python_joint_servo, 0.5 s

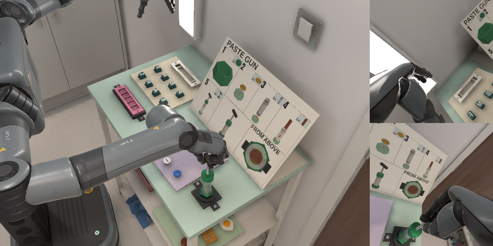R joints 121 111 -124 107 -96 48 -148, 538 -395 196, 5 -1 -100, 98 -18 5, 11, tips 17 31 124, 24 56 126, 6 60 125, -13 40 67. L joints 46 62 -21 123 57 -97 51, 571 219 268, 0 0 -100, -100 0 0, 96, tips 17 13 122, 29 -106 123, 6 -107 125, -18 -107 121. Torso joints 609. Base. Camera 287 -934 1038, 21 61 -76, 95 -32 0
right.servo_j([2.110, 1.939, -2.161, 1.874, -1.674, 0.836, -2.589])
right.gripper.move(0.011)
right.move_thumb(0.017, 0.031, 0.124)
right.move_index(0.024, 0.056, 0.126)
right.move_middle(0.006, 0.060, 0.125)
right.move_ring(-0.013, 0.040, 0.067)
left.servo_j([0.799, 1.077, -0.369, 2.141, 0.997, -1.697, 0.890])
left.gripper.move(0.096)
left.move_thumb(0.017, 0.013, 0.122)
left.move_index(0.029, -0.106, 0.123)
left.move_middle(0.006, -0.107, 0.125)
left.move_ring(-0.018, -0.107, 0.121)
torso.move(0.609)
base.move(0.000, 0.000, 0.000)

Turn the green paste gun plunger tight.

right.servo_j([2.100, 1.653, -2.111, 1.865, -1.922, 1.331, -1.564])
right.gripper.move(0.000)
right.move_thumb(0.021, 0.064, 0.109)
right.move_index(0.023, 0.041, 0.118)
right.move_middle(0.006, 0.045, 0.117)
right.move_ring(-0.013, 0.040, 0.062)
left.servo_j([0.795, 1.077, -0.371, 2.142, 0.994, -1.693, 0.890])
torso.move(0.611)
